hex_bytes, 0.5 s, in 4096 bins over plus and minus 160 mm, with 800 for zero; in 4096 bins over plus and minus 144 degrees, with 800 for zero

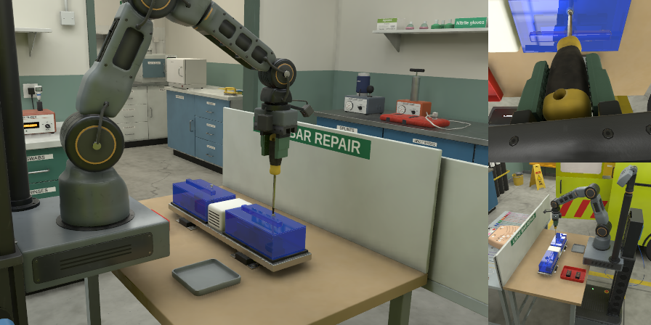R 78 244 1136, 0 100 0, 71 0 -71, 33. Base. Camera 513, 0 23 97, 100 -2 0

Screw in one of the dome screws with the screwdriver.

7F58177FE800804484D3C800800800
